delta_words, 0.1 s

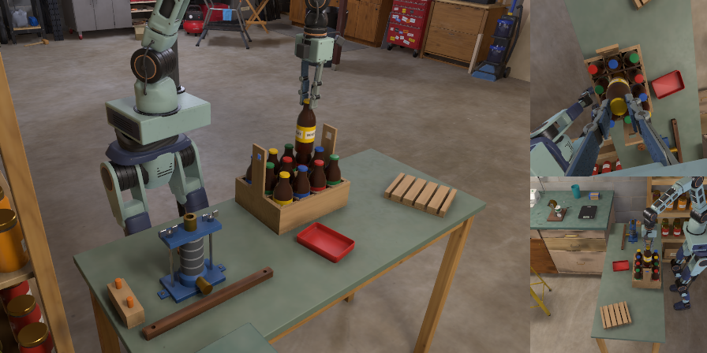R 149 429 1233, 1 100 0, 61 0 -79, 28. Base. Camera 779, 2 49 87, 100 -5 0

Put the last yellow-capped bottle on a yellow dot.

R down 46 away 1 tipaway 0 close 27 B500500500
